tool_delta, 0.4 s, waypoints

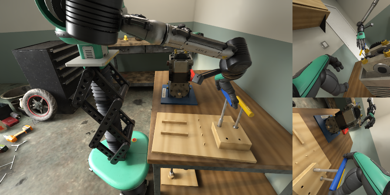R 291 278 444, 44 90 -2, 3 0 100, 96, tips 21 -10 121, 22 117 119, 4 119 125, -15 130 111, -34 116 93. L 304 198 872, 26 81 -53, -31 59 75, 42, tips 15 -18 124, 21 -75 125, 4 -76 125, -9 -41 57, -21 -41 52. Base. Camera 1242, -3 51 86, 100 6 0

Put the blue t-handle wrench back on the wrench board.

R502500503t498513502i500500500m501484504r500500500l500499501 L500500500t500500500r500500500l500501501
